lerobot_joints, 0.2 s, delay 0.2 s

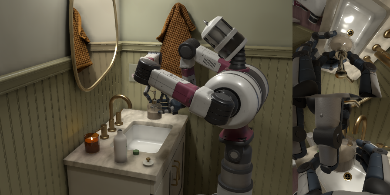R joints 124 -4 -11 126 -58 99 91, 511 -99 292, 57 82 -7, 82 -57 1, 74, tips 0 -48 145, 23 43 146, 0 44 146, -23 44 146. L joints 112 -1 84 72 -71 -89 -75, 520 -88 345, 0 0 -100, 84 54 0, 24, tips 0 22 144, 23 -78 145, 0 -21 146, -23 -78 145. Torso joints 218. Camera -231 1289 851, 48 -82 -30, -86 -50 0
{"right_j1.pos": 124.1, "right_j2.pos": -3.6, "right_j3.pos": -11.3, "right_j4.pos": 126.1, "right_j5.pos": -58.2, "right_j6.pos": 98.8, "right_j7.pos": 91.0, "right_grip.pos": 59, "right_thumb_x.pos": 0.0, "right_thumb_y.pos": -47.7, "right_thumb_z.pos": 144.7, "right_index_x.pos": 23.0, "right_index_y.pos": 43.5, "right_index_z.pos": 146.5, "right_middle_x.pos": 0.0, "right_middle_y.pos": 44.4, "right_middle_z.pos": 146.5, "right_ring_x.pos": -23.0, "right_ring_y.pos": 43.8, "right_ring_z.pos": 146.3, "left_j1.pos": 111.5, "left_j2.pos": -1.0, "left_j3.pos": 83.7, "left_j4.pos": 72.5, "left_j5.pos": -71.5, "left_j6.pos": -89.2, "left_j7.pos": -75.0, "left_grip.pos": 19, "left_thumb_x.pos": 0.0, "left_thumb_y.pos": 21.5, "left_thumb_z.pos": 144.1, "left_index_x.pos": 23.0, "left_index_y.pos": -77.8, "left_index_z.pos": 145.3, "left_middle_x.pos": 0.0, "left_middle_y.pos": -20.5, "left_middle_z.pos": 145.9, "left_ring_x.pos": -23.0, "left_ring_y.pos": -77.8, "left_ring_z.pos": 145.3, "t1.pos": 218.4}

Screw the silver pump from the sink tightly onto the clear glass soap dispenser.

{"right_j1.pos": 124.2, "right_j2.pos": -3.6, "right_j3.pos": -11.4, "right_j4.pos": 126.1, "right_j5.pos": -58.2, "right_j6.pos": 98.8, "right_j7.pos": 91.2, "right_grip.pos": 47, "right_thumb_x.pos": 0.0, "right_thumb_y.pos": -11.8, "right_thumb_z.pos": 137.6, "right_index_x.pos": 23.0, "right_index_y.pos": 21.8, "right_index_z.pos": 143.5, "right_middle_x.pos": 0.0, "right_middle_y.pos": 22.6, "right_middle_z.pos": 143.5, "right_ring_x.pos": -23.0, "right_ring_y.pos": 23.1, "right_ring_z.pos": 143.4, "left_j1.pos": 108.9, "left_j2.pos": -0.6, "left_j3.pos": 87.0, "left_j4.pos": 73.4, "left_j5.pos": -74.9, "left_j6.pos": -91.3, "left_j7.pos": -122.8, "left_grip.pos": 8, "left_thumb_x.pos": 0.0, "left_thumb_y.pos": 8.1, "left_thumb_z.pos": 139.2, "left_index_x.pos": 23.0, "left_index_y.pos": -77.7, "left_index_z.pos": 145.4, "left_middle_x.pos": 0.0, "left_middle_y.pos": 1.4, "left_middle_z.pos": 138.0, "left_ring_x.pos": -23.0, "left_ring_y.pos": -77.7, "left_ring_z.pos": 145.4, "t1.pos": 219.0}
